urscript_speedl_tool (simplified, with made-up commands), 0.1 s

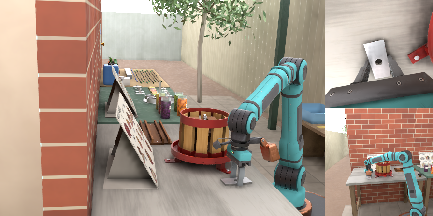R 297 581 1348, 0 100 0, -26 0 97, 48. Camera 594, 1 23 97, 100 -4 0

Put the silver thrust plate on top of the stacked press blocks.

speedl(in_tool([-0.005, 0.007, -0.079, 0.00, 0.00, 0.00]), a=5)
rq_move(168)
